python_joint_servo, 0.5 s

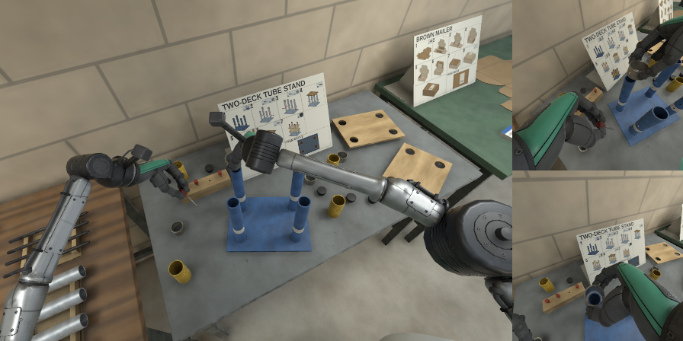R joints 113 -15 -93 56 -111 65 -72, 579 270 287, 9 54 -84, 95 -29 -9, 36, tips 15 19 124, 24 70 125, 6 71 125, -10 43 56, -22 42 51. L joints 59 84 -37 92 106 -74 17, 499 404 243, -18 -47 -87, -98 1 20, 5, tips 15 -36 124, 24 -55 126, 6 -56 125, -10 -42 56, -22 -42 51. Torso joints 212. Base. Camera 172 164 770, 61 8 -79, 7 -100 -4
right.servo_j([1.977, -0.260, -1.621, 0.978, -1.929, 1.129, -1.256])
right.gripper.move(0.036)
right.move_thumb(0.015, 0.019, 0.124)
right.move_index(0.024, 0.070, 0.125)
right.move_middle(0.006, 0.071, 0.125)
right.move_ring(-0.010, 0.043, 0.056)
right.move_little(-0.022, 0.042, 0.051)
left.servo_j([1.030, 1.463, -0.640, 1.602, 1.858, -1.288, 0.290])
left.gripper.move(0.005)
left.move_thumb(0.015, -0.036, 0.124)
left.move_index(0.024, -0.055, 0.126)
left.move_middle(0.006, -0.056, 0.125)
left.move_ring(-0.010, -0.042, 0.056)
left.move_little(-0.022, -0.042, 0.051)
torso.move(0.212)
base.move(0.000, 0.000, 0.000)

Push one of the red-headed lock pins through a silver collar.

right.servo_j([1.947, -0.270, -1.646, 0.954, -1.954, 1.091, -1.253])
right.gripper.move(0.022)
right.move_thumb(0.017, 0.034, 0.122)
right.move_index(0.023, 0.063, 0.123)
right.move_middle(0.007, 0.064, 0.123)
left.servo_j([1.033, 1.246, -0.631, 1.238, 2.017, -1.390, 0.588])
left.gripper.move(0.000)
left.move_thumb(0.018, -0.048, 0.120)
left.move_index(0.022, -0.048, 0.123)
left.move_middle(0.006, -0.052, 0.123)
left.move_ring(-0.011, -0.042, 0.057)
left.move_little(-0.021, -0.041, 0.052)
